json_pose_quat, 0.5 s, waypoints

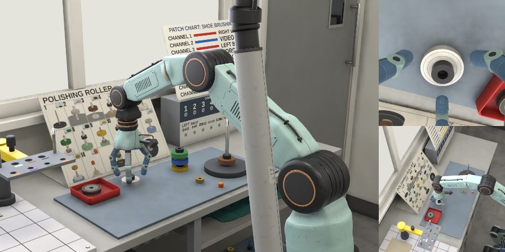R 600 64 838, -1 -1 -100, 12 99 -1, 74, tips 0 -46 147, 39 22 146, -39 23 147. Base. Camera -673 877 1457, 74 -61 -29, -64 -77 0
{"arm": {"position": [0.600, 0.064, 0.838], "rotation": [0.003, -0.059, -0.998, 0.004], "gripper": 0.074, "thumb": [0.000, -0.046, 0.147], "index": [0.039, 0.022, 0.146], "middle": [-0.039, 0.023, 0.147]}, "base": [0.000, 0.000, 0.000]}

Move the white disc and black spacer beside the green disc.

{"arm": {"position": [0.600, 0.064, 0.842], "rotation": [0.007, -0.057, -0.998, 0.003], "gripper": 0.076, "thumb": [0.000, -0.047, 0.146], "index": [0.040, 0.023, 0.146], "middle": [-0.040, 0.024, 0.147]}}
